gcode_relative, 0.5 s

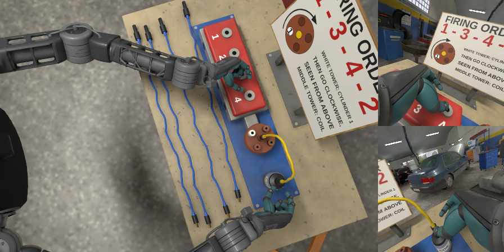R 784 -363 1030, 52 58 -63, 76 -65 3, 16, tips 15 25 124, 15 69 126, 6 44 74, -10 41 66. L 807 -5 1009, 50 -57 -66, -77 -64 -3, 19, tips 15 -23 124, 15 -70 126, 7 -43 74, -10 -40 66. Base. Camera 541 -216 1956, 5 14 -99, 95 -32 0

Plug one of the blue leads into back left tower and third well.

T1 G91 G1 X-1.3 Y-1.6 Z0.2 A0.0 B0.0 C0.0 S15.8
T2 G91 G1 X0.0 Y0.0 Z0.0 A0.0 B0.0 C0.0 S18.4
M100 (base) 0.0 0.0 0.1
